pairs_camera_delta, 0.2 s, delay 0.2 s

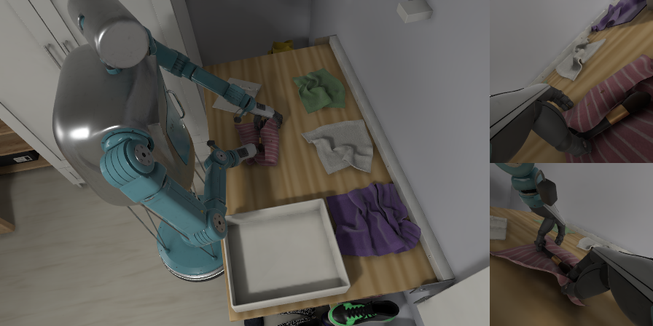R 18 -35 1343, 15 14 98, 91 -41 -8, 0, tips 14 38 125, 21 48 125, 5 50 124. L 97 -155 1418, 17 56 81, -98 13 12, 75, tips 15 -3 125, 21 -93 126, 4 -94 125. Base. Camera 1915, -11 -54 -84

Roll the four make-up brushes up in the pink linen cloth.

R: position x=+0 y=+0 z=+0 thumb thumb_x=+3 thumb_y=+24 thumb_z=-9 index index_x=-2 index_y=-13 index_z=-7 middle middle_x=+0 middle_y=-6 middle_z=-3 | L: position x=+0 y=+0 z=+0 rotation rx=-0.2 ry=+0.4 rz=-0.2 grip=-10 thumb thumb_x=+0 thumb_y=-7 thumb_z=+0 index index_x=+0 index_y=+5 index_z=+0 middle middle_x=+0 middle_y=+3 middle_z=+0 | base forward=+0 left=+0 turn_left=+0.0
